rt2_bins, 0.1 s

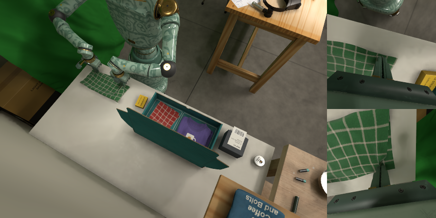R 446 -103 801, 0 -1 -100, 1 -100 1, 2. L 445 111 802, 0 0 -100, -2 100 0, 2. Base. Camera 877 630 1864, -35 -17 -92, -49 87 2

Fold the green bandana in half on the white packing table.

0 128 127 128 128 128 128 216 128 129 128 128 128 127 216 128 128 128
